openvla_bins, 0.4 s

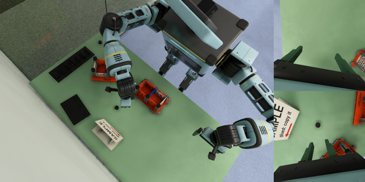R -64 62 969, -7 40 91, -5 -92 40, 38. L 335 254 876, -8 40 91, -74 -64 21, 110. Base. Camera 1028, 8 -40 -91

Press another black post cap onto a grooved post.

93 142 164 130 128 128 88 128 128 128 128 128 128 255 128 128 128
